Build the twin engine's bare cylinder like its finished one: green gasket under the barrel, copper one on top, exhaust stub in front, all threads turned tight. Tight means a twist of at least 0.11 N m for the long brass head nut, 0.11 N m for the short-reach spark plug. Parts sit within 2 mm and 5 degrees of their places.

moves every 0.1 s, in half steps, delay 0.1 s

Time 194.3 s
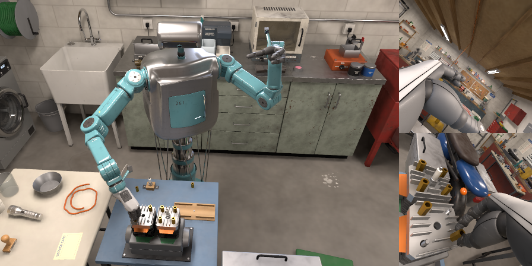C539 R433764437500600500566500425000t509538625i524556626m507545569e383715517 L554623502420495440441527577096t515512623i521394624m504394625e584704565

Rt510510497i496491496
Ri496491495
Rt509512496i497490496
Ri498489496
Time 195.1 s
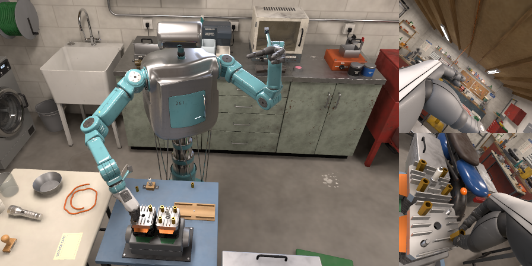C539 R433764437500600500566500425005t516533625i516561626m507545569e383715517 L554623502420495440441527577096t515512623i521394624m504394625e584704565

Rt498498499i503503499
Rt492500500i508500500
Rt488504500i510497500
Rt490506500i509495500
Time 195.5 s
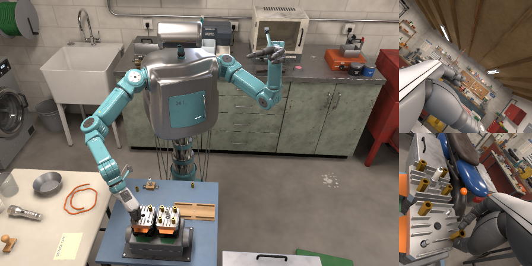C539 R433764437500600500566500425006t509532625i524562625m507545569e383715517 L554623502420495440441527577096t515512623i521394624m504394625e584704565

Rt496507500i503494500
Rt504509499i498491499
Rt509511498i495488497
Rt511507499i496492498
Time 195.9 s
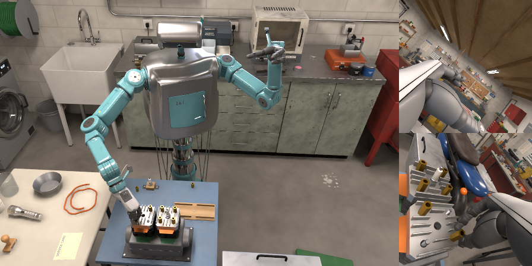C539 R433764437500600500566500425000t506539625i526555625m507545569e383715517 L554623502420495440441527577096t515512623i521394624m504394625e584704565

Ri496493497
hold
Rt509508497i496492496
Ri496491496
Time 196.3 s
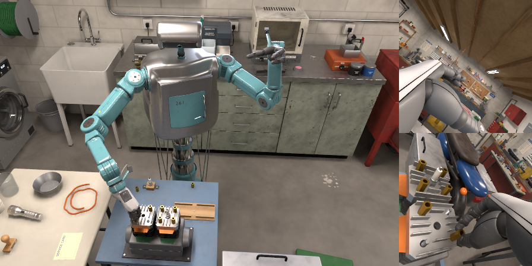C539 R433764437500600500566500425000t509537625i523556625m507545569e383715517 L554623502420495440441527577096t515512623i521394624m504394625e584704565

Rt510510496i496491496
Ri496490496
Rt509512496
Ri498489496
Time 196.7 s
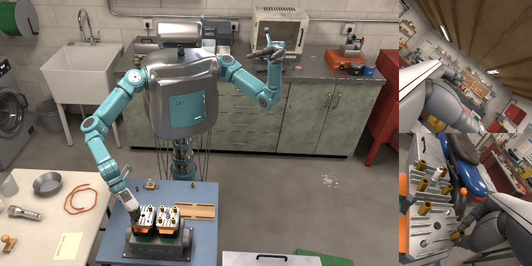C539 R433764437500600500566500425002t513535625i518558625m507545569e383715517 L554623502420495440441527577096t515512623i521394624m504394625e584704565

Rt504501500i498501500
Rt503498500i499503500
Rt502497500i500505500
Rt499497499i502503499
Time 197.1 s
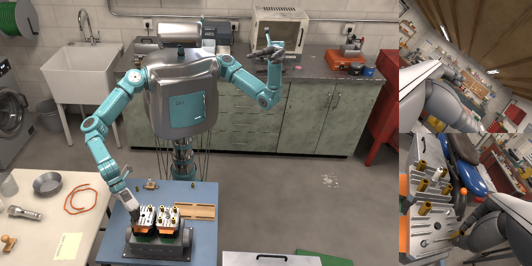C539 R433764437500600500566500425006t517532625i516561625m507545569e383715517 L554623502420495440441527577096t515512623i521394624m504394625e584704565

Rt494499499i506501500
Rt489502499i509498500
Rt488505500i510495500
Rt493507500i506494500
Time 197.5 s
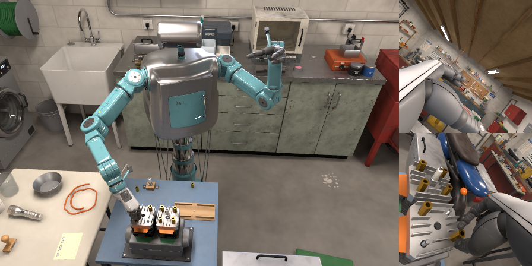C539 R433764437500600500566500425005t507533624i525561625m507545569e383715517 L554623502420495440441527577096t515512623i521394624m504394625e584704565

Rt501509500i500492499
Rt507511499i495489498
Rt509511498i494489496
Rt510507499i496493497
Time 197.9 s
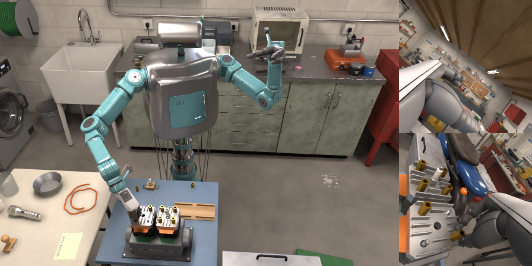C539 R433764437500600500566500425000t506540625i525555625m507545569e383715517 L554623502420495440441527577096t515512623i521394624m504394625e584704565

hold
Rt511507498i497493497
Rt510508497i496492496
Rt510509497i496491496
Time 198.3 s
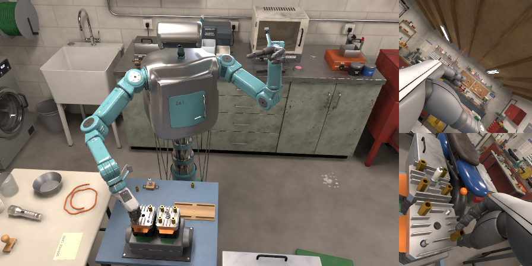C539 R433764437500600500566500425000t510537625i522557626m507545569e383715517 L554623502420495440441527577096t515512623i521394624m504394625e584704565

Rt509511496i496490496
Rt509512496
Ri498489496
hold
